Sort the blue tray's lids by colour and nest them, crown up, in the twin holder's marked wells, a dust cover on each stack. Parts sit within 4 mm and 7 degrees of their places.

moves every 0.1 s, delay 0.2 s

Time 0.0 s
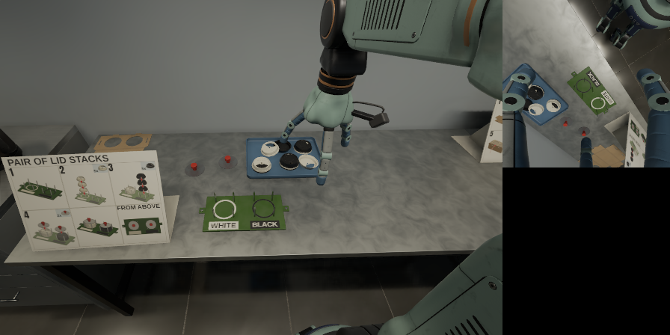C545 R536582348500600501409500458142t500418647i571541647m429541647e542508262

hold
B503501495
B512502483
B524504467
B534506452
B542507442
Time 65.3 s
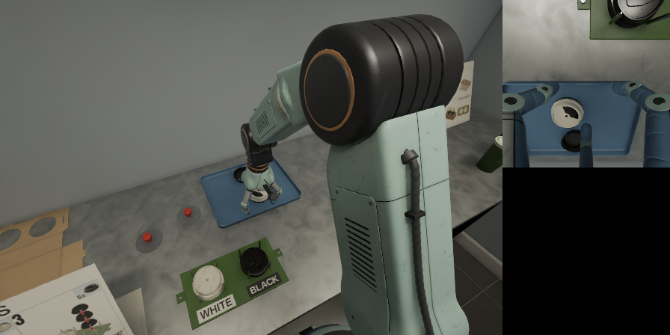C545 R505646369500600499400500510082t500450647i542525646m458524647e527526308

R503516540
R502518525
R500512510
hold
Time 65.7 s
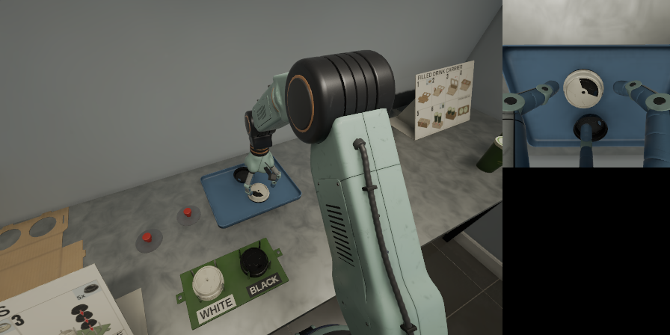C545 R507653387500600499400500510083t500450647i543525646m457525647e526537321

R500500500
hold
R500501500
R499508500
R499515500t500501500i499500500m501499500
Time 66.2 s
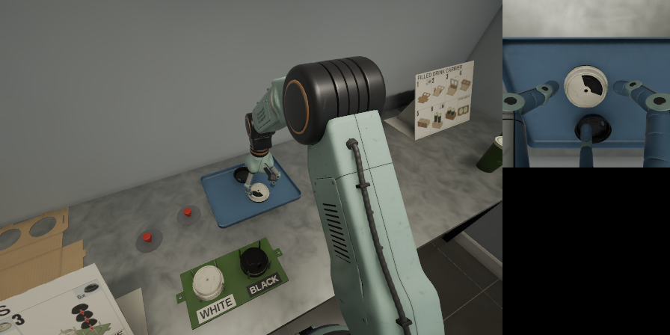C545 R507654388500600500400500510083t500450647i543525646m457525647e526538322

R500518500t500505500i494497500m506497500
R500517500i496498501m504497500
R500513500t500501500i499499500m501499500
R500508500t500505499i494497499m506497499
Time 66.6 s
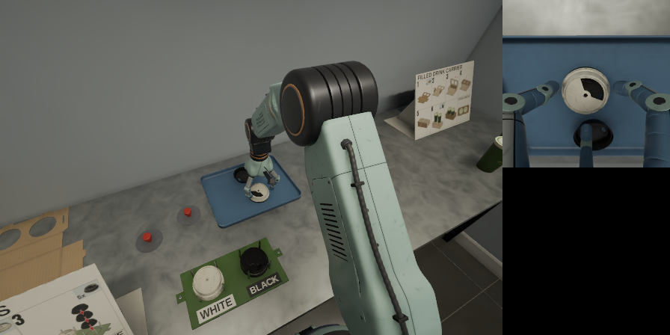C545 R507660388500600500400500510077t500453647i540523646m460523647e525541325

Rt500505500i496498500m504498500
Ri496498500m504498500
R500500500t500501500i499499500m501499500
Rt500503499i494496499m506496499
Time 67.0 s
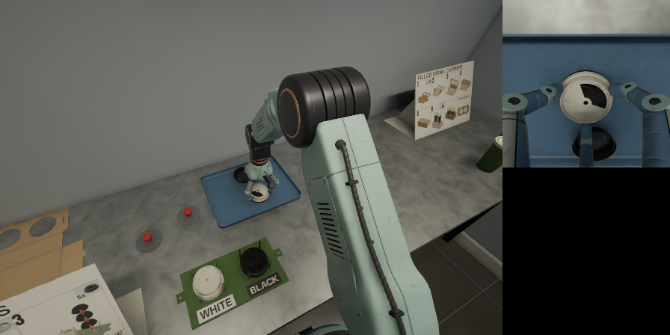C545 R507663388500600500400500510068t500457646i536521646m464521646e524542326

Rt500507499i490494498m510494498
R500499500t500509499i489493498m511493498
R500495499
R500483499m512494497
R499472496t500508498
R493473483
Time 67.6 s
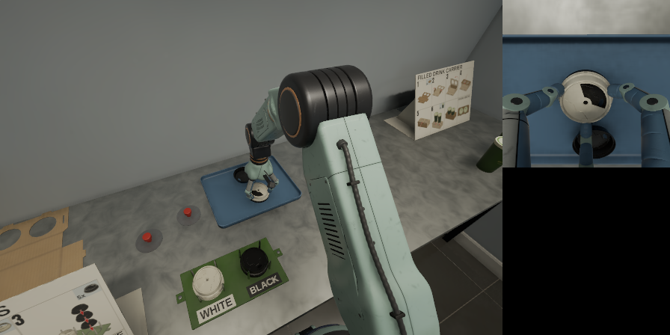C545 R507658387500600500400500510066t500458647i535520646m464520647e525540324

R486481469
R481488460
R480492456
R480494455
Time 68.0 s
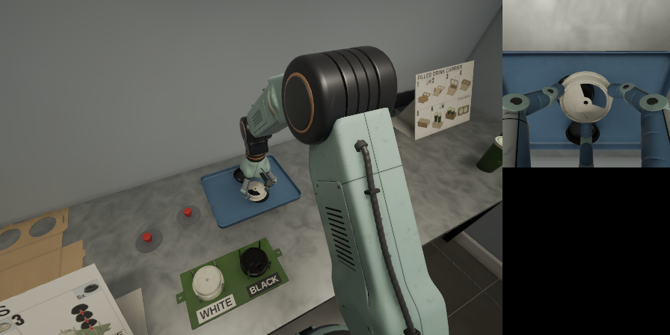C545 R500650373500600501400500510066t500459646i535520646m465521647e524531314

R479494454
R478494454
R479494455
R480494454
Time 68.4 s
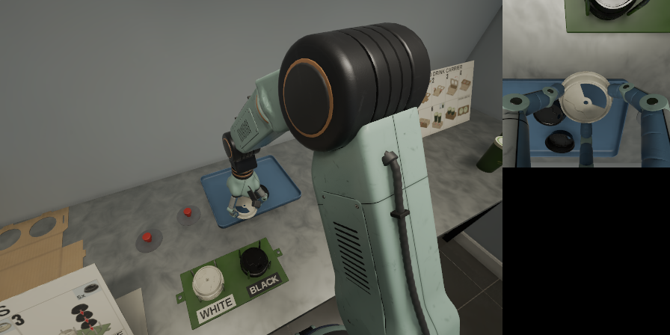C545 R492648356500600501400500510066t500459646i535520646m465521647e522523302

R480494454
R479494455
R479494455
R479494454
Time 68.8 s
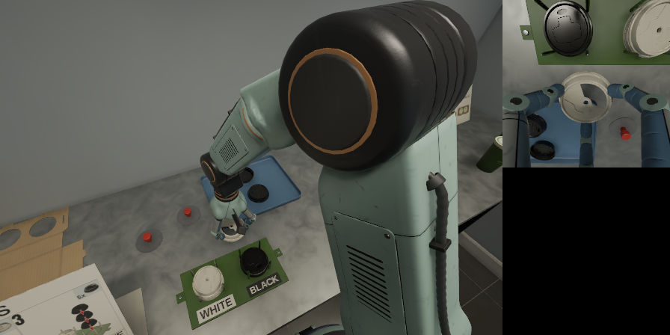C545 R483645336500600501400500510066t500459646i535520646m465521647e521518292

R479494454
R479495456499500500500
R481498459i489495498
R487507471
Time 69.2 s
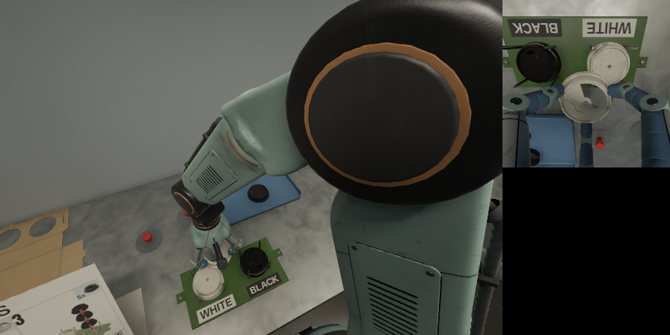C545 R474643315500600501400500510066t500459646i535520646m465521647e521515283

R493517485
R497526496
R499529500
R500523500
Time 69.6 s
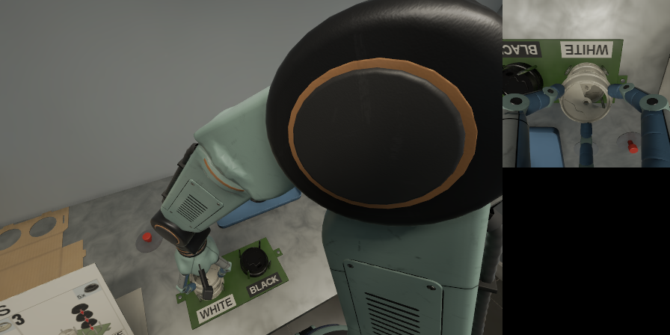C545 R470651307500600500400500510066t500459646i535521646m465521647e516517283

R500516499t500505499i492496498m509495498
R500509500t500502500i497499500m503498500
R500504500t500499500i501501500m499501500
Rt500497500i503502500m497502500
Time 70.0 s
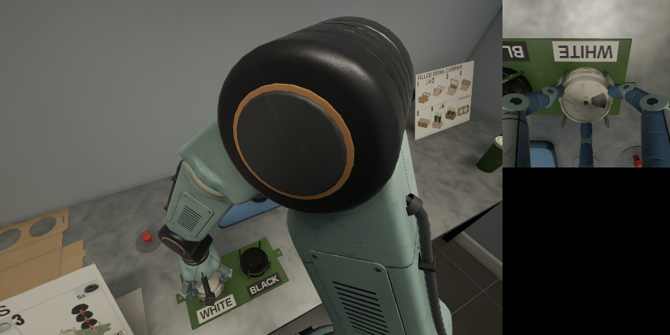C545 R470657307500600500400500509067t500458646i535521646m464521647e510521287

Rt500495500i505503500m495503500
Rt500494500i506503500m494503500
Rt500497500i504502500
Rm498501500
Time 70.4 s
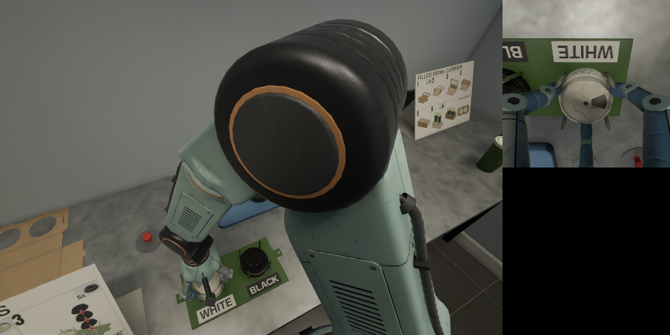C545 R470657307500600500400500510079t500452646i541524646m459524647e510521287

R500490501
R500471501
R502463505
R506467513
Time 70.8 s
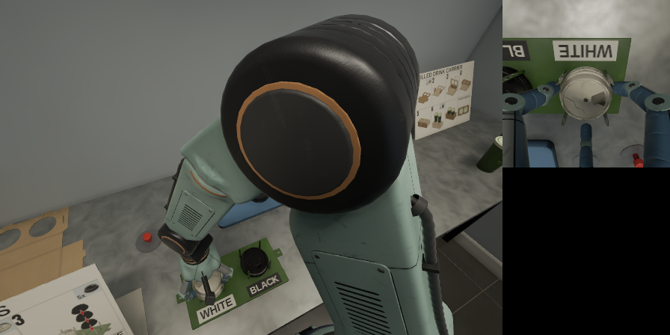C545 R470652307500600500400500510080t500452646i541524646m458524647e515518284

R511480525500501500500
R516494537500502500500
R520502544500502499500t500499500
R521504546500502499500
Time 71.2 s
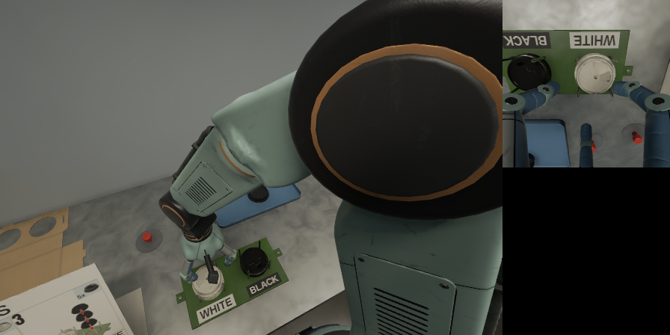C545 R475643320499600500401499511080t500452646i541524646m458524647e522515284

R522504547500502500500
R522504547501503500500
R521504547i501500500
R521505547501502499500
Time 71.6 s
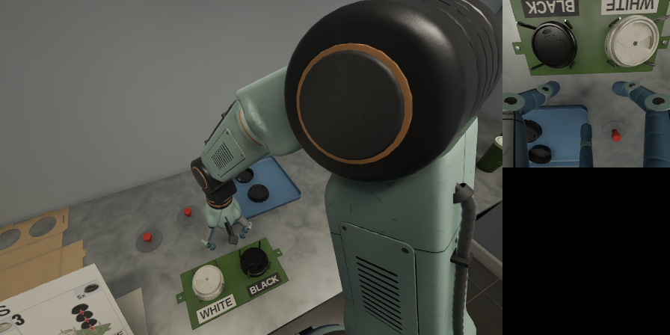C545 R484644338499600499401499514081t500451646i541524646m458524647e522518292

R521505547501503499500
R521505547
R522504548501502500500t500499500m499501500
R522504549501502500500
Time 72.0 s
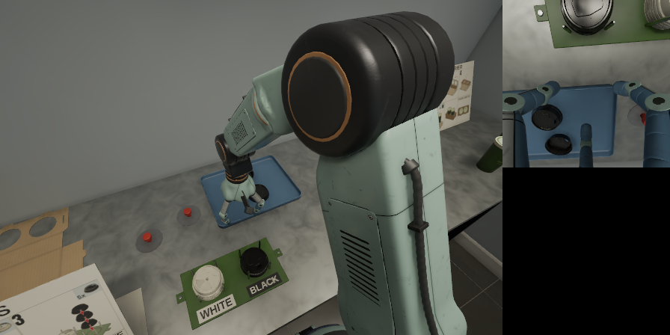C545 R494646361500600499402500518081t500451646i542524646m458524647e523524303

R522506549501502500500
R522509548500503499500
R518513540i501501500
R512517527501501500500
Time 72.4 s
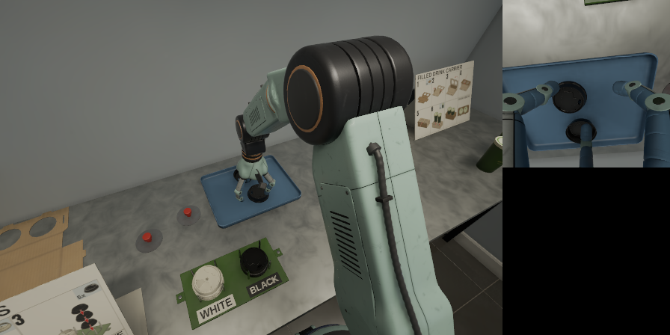C545 R503648380500600499402500521082t500451646i542524646m457525647e525532316

R506515514
R502507504
hold
R500500500
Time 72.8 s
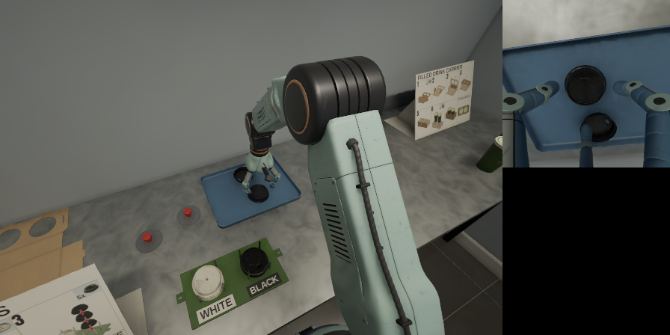C545 R507654387500600499402500522083t500451646i543525646m457525647e526538322

hold
R500505500
R500514500
R499521500t500503500i497498500m503498500
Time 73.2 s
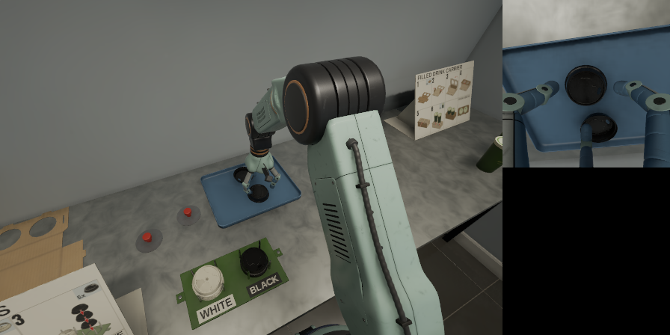C545 R507654388500600500402500522083t500451646i543525646m457525647e526538322

R499523500t500506500i492495500m508495499
R500519500t500510500i491495500m509495500
R501512500t500503500i497498500m503498500
R500505500t500507499i493496499m507496499
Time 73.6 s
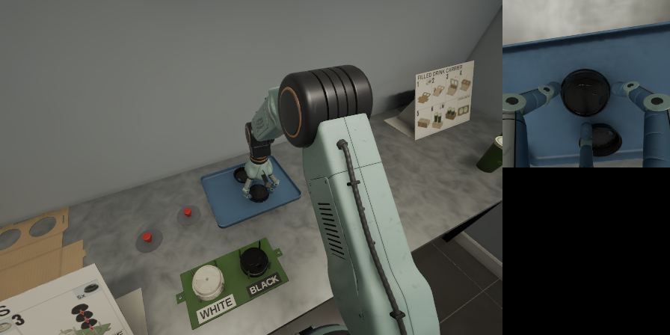C545 R507663388500600500402500522070t500456646i537521646m463521646e524542326

Rt500502500i497498500m502498500
Rt500505499i493496499m507496499
Rt500509499i489494498m511494498
Ri488493497m512493497
hold
R500500500t500509498i489494498
R500491500m511494498
R500475499
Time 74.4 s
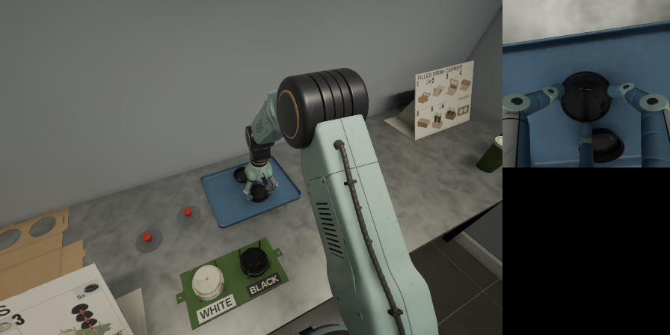C545 R506664388500600500402500522065t500459647i535520646m465520646e524543326

R500468491500499500500
R499472477500497500500
R497480464500497500500
R496486455500498500500
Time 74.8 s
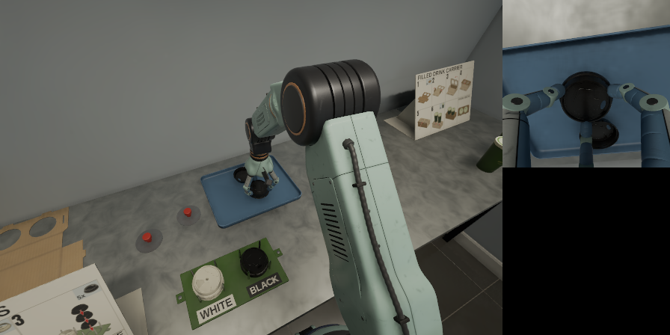C545 R506654385500600500402500521065t500459646i535521646m466520646e526535319

R497490450499498500500
R497492449499497500500
R497492448499497500500
R496491449499497499500
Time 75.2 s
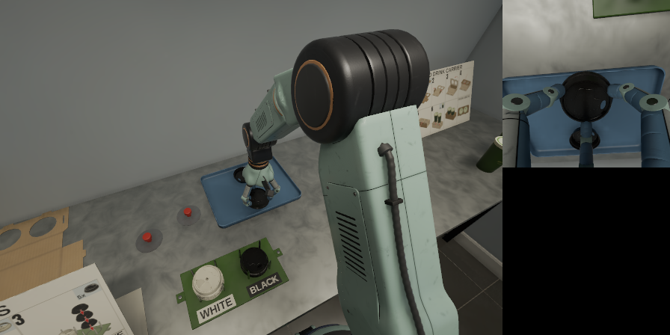C545 R505649365500600501401500517065t500459646i535521646m466520646e527524305

R496491449499498499500
R497492449499498500500
R497493450499497500500
R497493450499497500500
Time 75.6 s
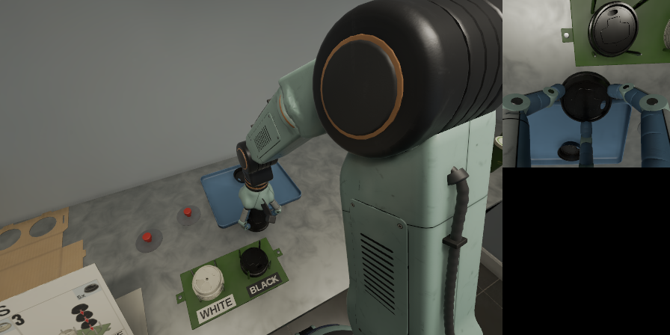C545 R503644340500600501401500513065t500459646i535521646m466520646e530515290

R497500460
R498511476499499500500
R499519490
R499521498
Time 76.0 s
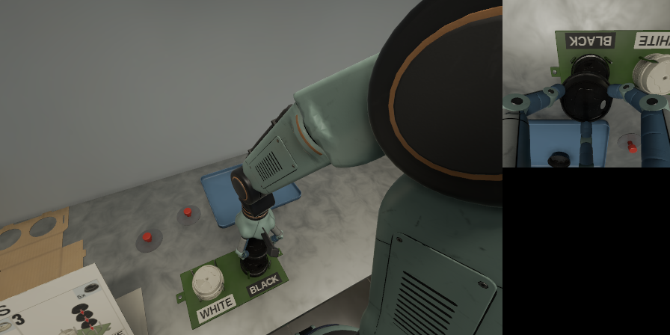C545 R502645323500600501400500510065t500459646i535521646m466520646e532512282

R499520500i489492497m511494497
R500520500
R500518500
R500515500
